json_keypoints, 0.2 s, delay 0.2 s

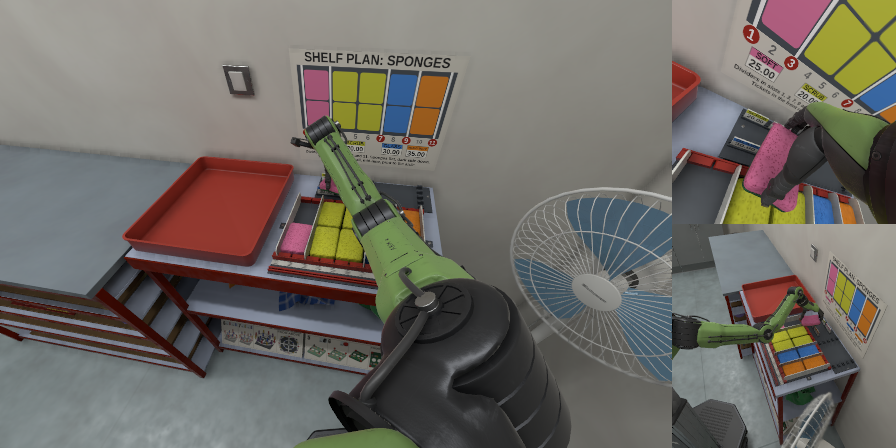R 573 -591 115, -3 -1 -100, 33 -94 0, 96, tips 15 -10 124, 21 106 124, 4 107 125, -13 104 121. Base. Head -49 46. Camera 103 -61 617, 46 -52 -72, -75 -66 0
{"arm": {"points": [576.4, -590.6, 234.7, 553.6, -536.7, 115.0, 592.0, -646.2, 114.6], "thumb": [15.1, -10.3, 123.6], "index": [21.2, 105.9, 123.8], "middle": [4.1, 106.7, 124.8], "ring": [-12.7, 104.0, 121.2]}, "base": [0.0, 0.0, 0.000], "head": [-0.851, 0.798]}

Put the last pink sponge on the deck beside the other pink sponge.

{"arm": {"points": [605.1, -506.1, 226.7, 575.3, -452.1, 108.5, 630.1, -554.3, 104.9], "thumb": [14.9, -8.0, 124.6], "index": [21.2, 105.5, 124.2], "middle": [4.0, 106.2, 125.0], "ring": [-12.6, 103.2, 121.8]}, "base": [-0.1, 0.0, 0.000], "head": [-0.850, 0.798]}
